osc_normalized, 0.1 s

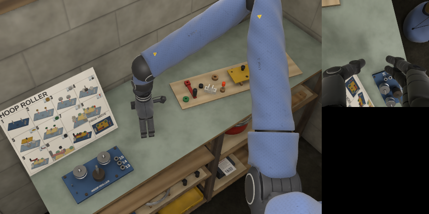R 436 -674 138, 1 1 -100, -15 99 1, 54, tips 0 -39 177, 15 38 178, -15 37 178. Base. Camera 376 228 1407, 0 -62 -79, -100 2 -2

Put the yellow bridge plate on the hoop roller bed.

[-0.130, -0.108, -0.007, 0.001, -0.001, -0.099, 0.30, 0.000, 0.000, 0.000, 0.000, 0.000, 0.000, 0.000, 0.000, 0.000, 0.000, 0.000, 0.000]
